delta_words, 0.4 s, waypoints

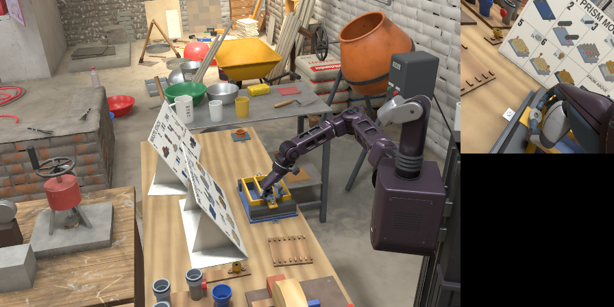R 104 956 1362, 13 99 -7, -97 11 -20, 10, tips 14 23 91, 15 54 92, 6 37 53, -8 35 48, -18 34 44. Base. Camera 1031, -3 48 88, 100 6 0

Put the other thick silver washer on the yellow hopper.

R left 1 down 7 away 1 close 10t500505497i500495499m500500500r500500500l500501499 B500500500
